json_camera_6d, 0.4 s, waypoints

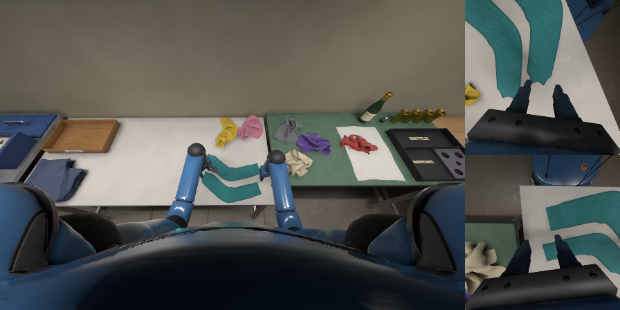R 189 125 864, 0 50 87, -98 17 -10, 49. L -159 96 880, 0 50 86, -69 63 -36, 44. Base. Head 0 60. Camera 950, 0 -50 -87
{"right": {"position": [0.189, 0.125, 0.864], "rotation": [0.201, 0.850, -0.487, -0.980, 0.174, -0.100], "gripper": 0.049}, "left": {"position": [-0.159, 0.096, 0.880], "rotation": [0.725, 0.596, -0.345, -0.688, 0.627, -0.365], "gripper": 0.044}, "base": [0.000, 0.000, 0.000], "head": [0.001, 1.048]}

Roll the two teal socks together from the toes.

{"right": {"position": [0.171, 0.145, 0.890], "rotation": [0.218, 0.846, -0.486, -0.976, 0.190, -0.108], "gripper": 0.049}, "left": {"position": [-0.152, 0.108, 0.911], "rotation": [0.731, 0.590, -0.342, -0.682, 0.632, -0.368], "gripper": 0.044}, "base": [0.000, 0.000, 0.000], "head": [0.000, 1.048]}
